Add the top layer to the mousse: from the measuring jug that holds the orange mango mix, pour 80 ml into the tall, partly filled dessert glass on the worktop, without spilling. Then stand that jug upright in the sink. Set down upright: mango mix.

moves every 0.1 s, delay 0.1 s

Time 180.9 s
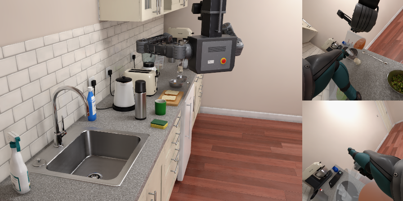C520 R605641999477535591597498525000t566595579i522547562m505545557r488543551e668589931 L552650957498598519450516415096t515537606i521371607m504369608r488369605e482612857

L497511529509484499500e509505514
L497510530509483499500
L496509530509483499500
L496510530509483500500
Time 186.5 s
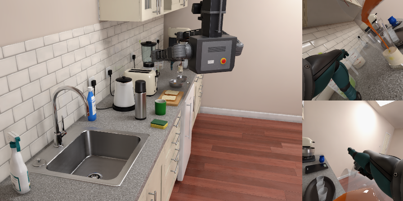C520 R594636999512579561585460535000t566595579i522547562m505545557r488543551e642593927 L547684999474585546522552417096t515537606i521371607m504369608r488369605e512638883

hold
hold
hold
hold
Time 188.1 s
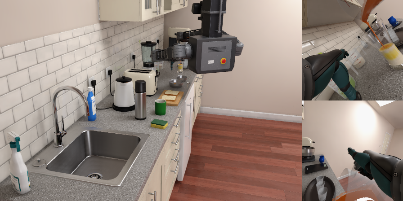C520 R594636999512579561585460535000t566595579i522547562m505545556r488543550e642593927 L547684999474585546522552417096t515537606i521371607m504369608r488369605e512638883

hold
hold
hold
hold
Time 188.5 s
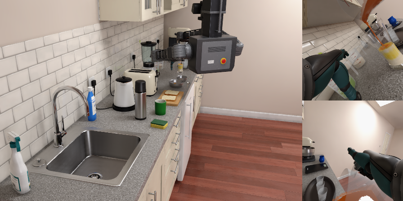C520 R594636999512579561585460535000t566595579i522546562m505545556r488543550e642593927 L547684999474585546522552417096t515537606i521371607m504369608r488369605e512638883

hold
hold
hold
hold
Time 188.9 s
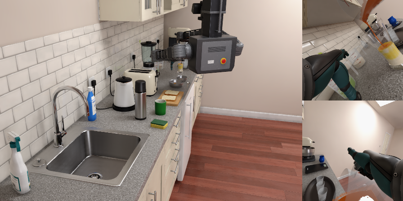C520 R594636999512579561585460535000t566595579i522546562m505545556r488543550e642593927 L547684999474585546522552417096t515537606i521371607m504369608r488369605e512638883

hold
hold
hold
hold
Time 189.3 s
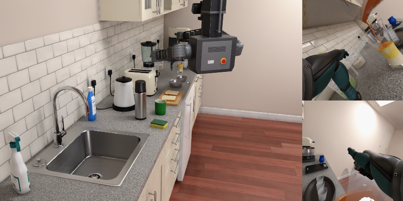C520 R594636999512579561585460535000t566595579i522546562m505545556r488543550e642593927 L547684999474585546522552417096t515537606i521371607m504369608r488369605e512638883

hold
hold
hold
hold
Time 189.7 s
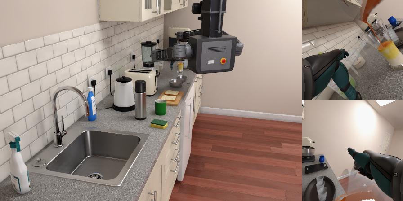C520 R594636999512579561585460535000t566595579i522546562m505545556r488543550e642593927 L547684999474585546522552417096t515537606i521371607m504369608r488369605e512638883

hold
hold
hold
hold
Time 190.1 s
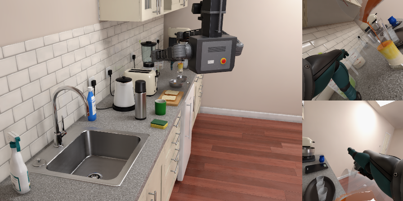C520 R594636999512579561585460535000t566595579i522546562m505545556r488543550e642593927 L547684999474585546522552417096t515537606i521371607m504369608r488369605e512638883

hold
hold
hold
hold
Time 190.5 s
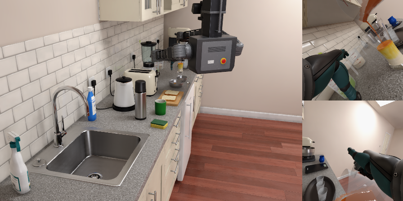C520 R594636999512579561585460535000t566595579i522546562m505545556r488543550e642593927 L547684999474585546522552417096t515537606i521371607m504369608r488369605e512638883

R503502498502500503500
R505504495505500506500
R508507493507500508500
R509508492508500510500
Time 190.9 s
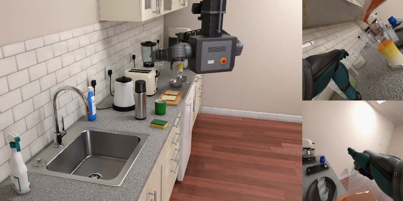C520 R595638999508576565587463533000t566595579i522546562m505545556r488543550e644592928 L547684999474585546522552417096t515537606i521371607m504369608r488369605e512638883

R509509492509500511500
R509508492510501511500
R508507492509501510500
R507506494508500508500
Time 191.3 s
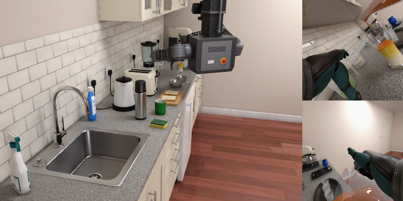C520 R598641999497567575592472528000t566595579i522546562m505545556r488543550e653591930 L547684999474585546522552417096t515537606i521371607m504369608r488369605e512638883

R504503497504500505500
R501501499501500502500
hold
hold
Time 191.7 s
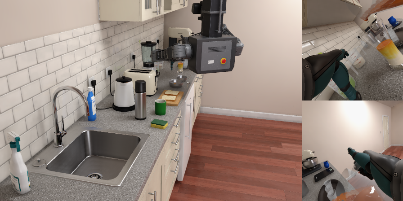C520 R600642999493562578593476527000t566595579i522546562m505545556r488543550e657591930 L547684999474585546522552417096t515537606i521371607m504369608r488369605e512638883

hold
hold
hold
hold
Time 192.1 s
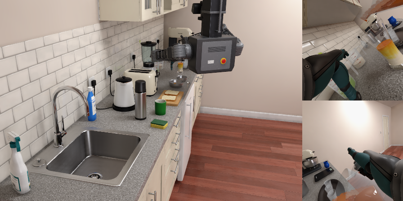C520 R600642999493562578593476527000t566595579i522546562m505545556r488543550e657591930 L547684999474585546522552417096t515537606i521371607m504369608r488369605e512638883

hold
hold
hold
hold
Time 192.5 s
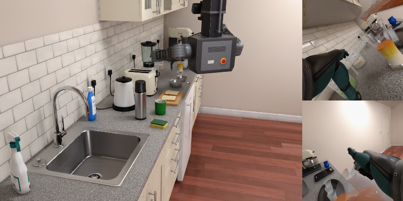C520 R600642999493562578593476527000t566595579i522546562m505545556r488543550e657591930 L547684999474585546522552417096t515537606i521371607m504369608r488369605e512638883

Rr500502497
hold
hold
hold
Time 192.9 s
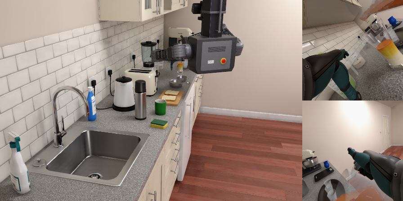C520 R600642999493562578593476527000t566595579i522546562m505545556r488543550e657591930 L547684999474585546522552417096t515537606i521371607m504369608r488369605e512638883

hold
Rm500502496
hold
hold
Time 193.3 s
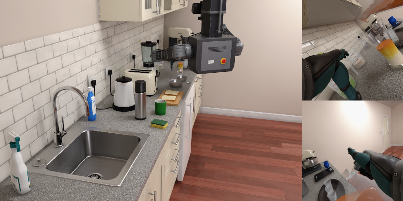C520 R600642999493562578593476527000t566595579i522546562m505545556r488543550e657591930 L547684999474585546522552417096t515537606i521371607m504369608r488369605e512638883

hold
hold
hold
hold
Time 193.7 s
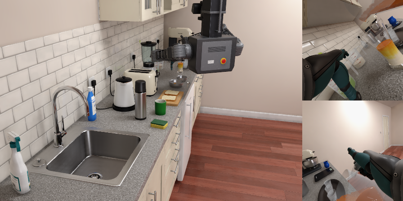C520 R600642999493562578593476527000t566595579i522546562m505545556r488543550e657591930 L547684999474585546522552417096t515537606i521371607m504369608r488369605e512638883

hold
hold
hold
hold
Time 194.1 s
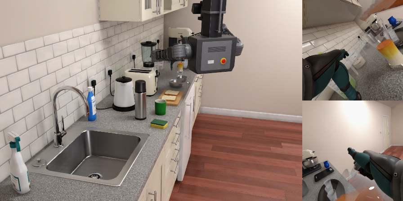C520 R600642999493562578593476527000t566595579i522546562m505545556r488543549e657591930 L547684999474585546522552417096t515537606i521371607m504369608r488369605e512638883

hold
hold
hold
Rr500502497
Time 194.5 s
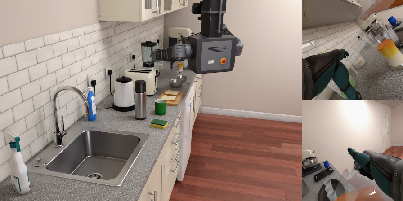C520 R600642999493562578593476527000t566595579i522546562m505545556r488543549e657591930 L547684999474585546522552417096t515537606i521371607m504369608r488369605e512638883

hold
hold
hold
hold
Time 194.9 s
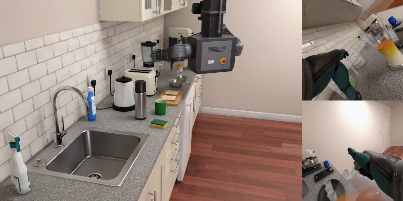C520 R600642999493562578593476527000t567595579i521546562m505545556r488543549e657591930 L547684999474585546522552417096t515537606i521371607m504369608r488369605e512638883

hold
hold
hold
hold
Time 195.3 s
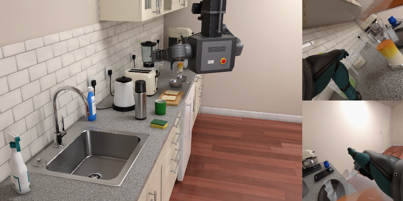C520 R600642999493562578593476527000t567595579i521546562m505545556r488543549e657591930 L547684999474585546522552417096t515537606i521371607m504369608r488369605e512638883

hold
R502499499502500502500
R504499497505501504500
R506499495507501506500
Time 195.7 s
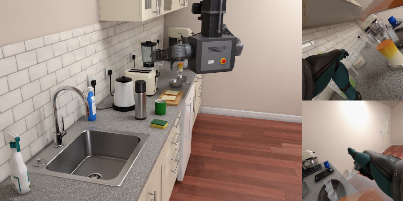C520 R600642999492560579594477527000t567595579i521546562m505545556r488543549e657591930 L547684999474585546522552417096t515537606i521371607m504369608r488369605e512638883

R507498495509501507500
R509498494511501509500
R509499492513501510500
R510498491513501511500
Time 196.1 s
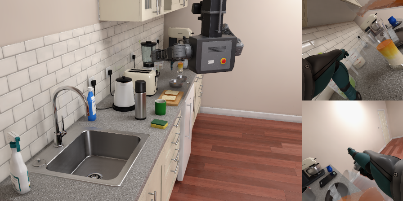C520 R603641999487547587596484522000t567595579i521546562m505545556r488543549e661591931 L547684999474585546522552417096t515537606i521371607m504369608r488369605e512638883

R510496491512501511500 L500498500
R511492491512500512500i501502496r500502497 L500491500
R510489489511498513500 L500482500
R510483486508494512500 L501471498e493485500
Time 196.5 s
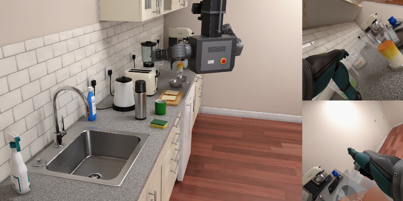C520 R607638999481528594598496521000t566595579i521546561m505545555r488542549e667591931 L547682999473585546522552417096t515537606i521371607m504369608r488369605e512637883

R509477484505489510500 L502464493499501500500e489481498
R509472483503485508500 L504459482498502499500e482481493
R508471483502484507500 L506460471496503499500e477482488
R508471483501483506500 L508462463496503499500e476482486
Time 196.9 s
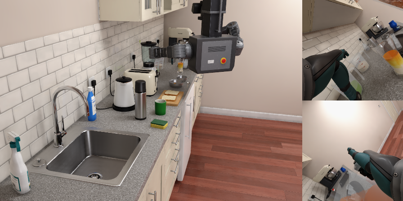C520 R610628997463518591593507536000t567594579i521546561m504545555r488542548e681586929 L548667994475586545521550416096t515537606i521371607m504369608r488369605e507631882

R508471483501483506500 L509462461496503499500e478481486
R508471483501483506500 L509463460495504499500e479481485
R507472483501484506500 L509463460495504499500e480480485
R507471483501484506500 L508463460495504498500
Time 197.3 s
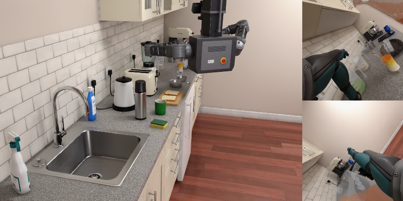C520 R612617990442513580581513557000t567594579i521546561m504545555r488542548e700581922 L552652977478589541517545412096t515537606i521371607m504369608r488369605e498623876

R508472483502483507500 L509463460495504498500
R508470483502483507500 L509462460495504499500
R508472484501483507500 L509464460495504499500
R507471484501484506500 L508464460495504499500e490479488
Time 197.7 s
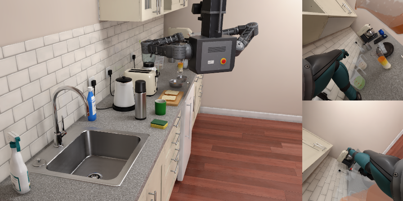C520 R614605982424505565565518574000t567594579i521546561m504545555r488542548e717585912 L555637961482591537513539409096t515537606i521371607m504369608r488369605e491616870

R507473485501484506500e533523478 L508464462495503498500
R506474486501485506500e527523480 L508466465495503499500
R506478488501486505500e523521481 L508471468495503499500
R505477488501488505500e518513483 L507473471496503499500
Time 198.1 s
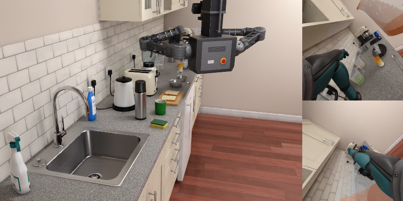C520 R617594975412498547546522586000t567594579i521546561m504545555r488542548e731593903 L558624945485594532509533406096t515537606i521371607m504369608r488369605e488609866

R505481490501489504500e514510485 L505477475497502499500
R504484492501491504500 L504480478497502499500
R503487493500492503500 L504483482498502499500
R502490495500494503500 L503486486
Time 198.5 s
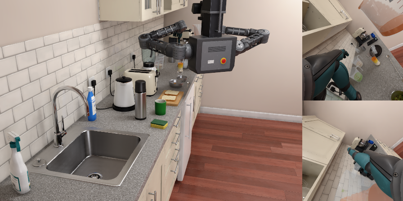C520 R618587971406492534532522592000t567594579i521546561m504545555r488542548e736598897 L561615935488595528506529405096t515537606i521371607m504369608r488369605e487604864

R502491496500495502500 L503490489499501500500
L502494494
L501498498
R500499500
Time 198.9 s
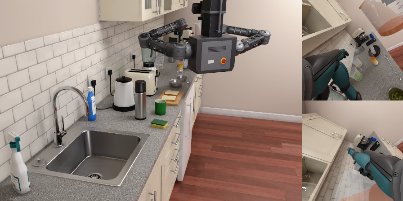C520 R619584969405490528526522594000t567594579i521546561m504545555r488542548e738600895 L561611931488595527505528404096t515537606i521371607m504369608r488369605e487602863

hold
hold
hold
hold
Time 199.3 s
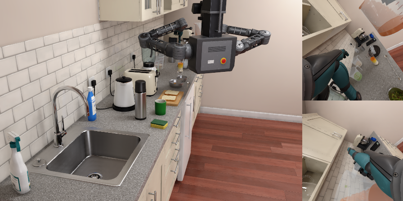C520 R619584969405490528526522594000t567594579i521546562m504545555r488542548e738600895 L561611931488595527505528404096t515537606i521371607m504369608r488369605e487602863

hold
B497501502
B494504503
B490507505
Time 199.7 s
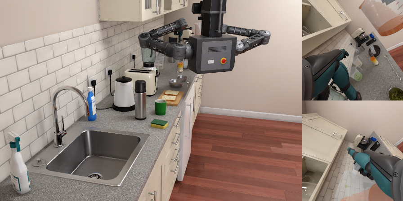C520 R618583969405490528525522594000t567594579i521546561m504545555r488542548e738600895 L561611931488595527505528404096t515537606i521371607m504369608r488369605e487602863

B487509507
B483511509
B480513511
B477515513
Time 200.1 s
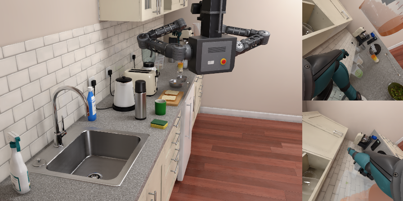C520 R613584962404490526524522595000t567594579i521546561m504545555r488542548e735600892 L557611923487595527507528404096t515537606i521371607m504369608r488369605e485602855

B474518514
B471521515
B468523517
B466526519
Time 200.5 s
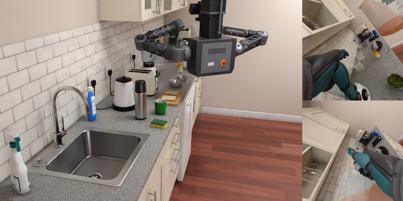C520 R604584949403490522520522595000t567594579i521546562m504545555r488542548e729600884 L549611908486595527511528405096t515537606i521371607m504369608r488369605e480602838

B463528521
B460531522
B458534523
B456537524
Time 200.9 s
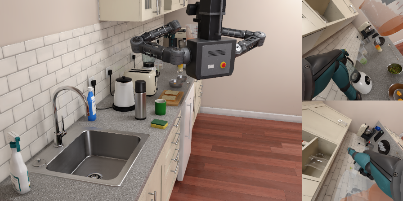C520 R591584930402490516514522596000t567594579i521546562m504545555r488542548e720600873 L538611885485595526517528406096t515537606i521371607m504369608r488369605e474602812

B454539526
B453542527
B452545528
B451548529
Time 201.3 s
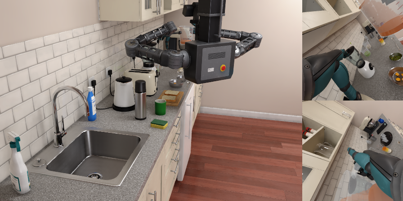C520 R573584904401490509507522597000t567594579i521546562m504545555r488542548e707600858 L525611856483595524524528407096t515537606i521371607m504369608r488369605e466602779

B450550530
B449553531
B449556531
B450558532
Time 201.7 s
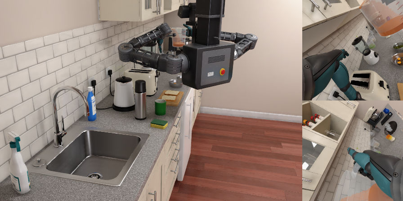C520 R554584874400490501498522597000t567594579i521546562m504545555r488542548e691600839 L509611821481595523532528409096t515537606i521371607m504369608r488369605e458602740

B450560532
B450562533
B451564533
B453565533
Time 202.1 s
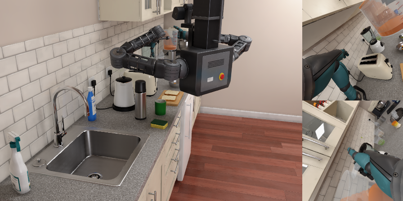C520 R532584839401490491489522597000t567594579i521546562m504545555r488542548e673600817 L493611783479595521540528413096t515537606i521371607m504369608r488369605e450602697

B455567533
B456568533
B457568534
B459569533
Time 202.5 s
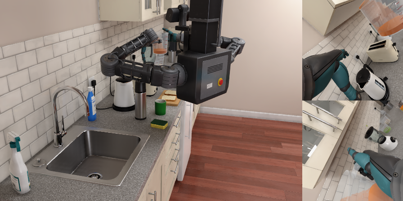C520 R511584802402490482480522595000t567594579i521546562m504545555r488542548e653600793 L477611742477595519548528417096t515537606i521371607m504369608r488369605e442602653

B462569533
B464569532
R500500500 B466568532
B468568531
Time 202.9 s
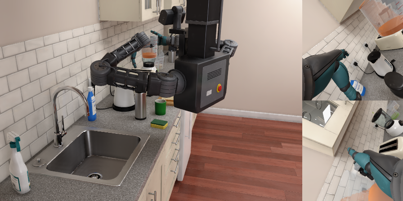C520 R491584765404490473472522593000t567594579i521546562m504545555r488542548e634600769 L462611702475595517556528422096t515537606i521371607m504369608r488369605e437602610

B471567530
B473565529
B475563528
B477561527
